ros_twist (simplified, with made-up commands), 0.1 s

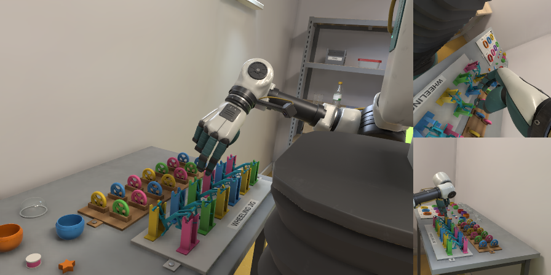R 352 -192 126, 32 4 -95, -9 100 1, 26, tips 15 27 125, 23 67 125, 7 68 126, -10 40 66, -22 39 59. Base. Camera 93 383 359, 41 -87 -26, -89 -45 10

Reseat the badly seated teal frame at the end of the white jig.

twist: {linear: {x: -0.016, y: 0.227, z: -0.033}, angular: {x: -0.23, y: 0.19, z: -0.04}}
gripper: {position: 0.025}
thumb: {thumb_x: 0.000, thumb_y: 0.000, thumb_z: 0.000}
index: {index_x: 0.000, index_y: 0.000, index_z: 0.000}
middle: {middle_x: 0.000, middle_y: 0.000, middle_z: 0.000}
ring: {ring_x: 0.000, ring_y: 0.000, ring_z: 0.000}
little: {little_x: 0.000, little_y: 0.000, little_z: 0.000}
cmd_vel: {linear: {x: 0.000, y: 0.000}, angular: {z: 0.00}}
